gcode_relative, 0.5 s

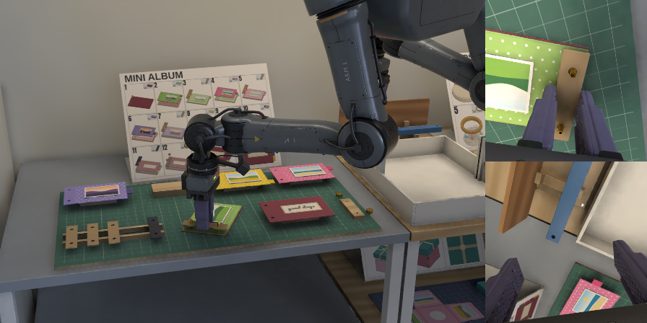R 278 -262 192, 18 0 -98, -98 0 -18, 94. L 269 342 36, 0 0 -100, -51 86 0, 23. Base. Camera -705 1205 702, 65 -66 -37, -71 -70 -1

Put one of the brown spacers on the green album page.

T2 G91 G1 X-0.1 Y0.3 Z-9.8 A0.0 B0.0 C0.0 S17.0
